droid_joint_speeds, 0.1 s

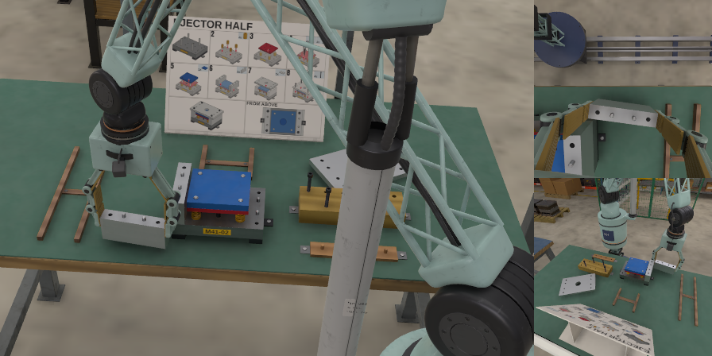R joints -54 42 110 -1 28 -117, 458 592 63, 0 0 -100, 14 99 0, 140. Torso joints 163. Base. Camera -619 326 1069, 78 -1 -63, 3 -100 5

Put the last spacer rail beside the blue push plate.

[0.00, -0.16, -0.03, 0.00, 0.19, 0.51, 0.27, 0.000, 0.000, 0.000, 0.00]
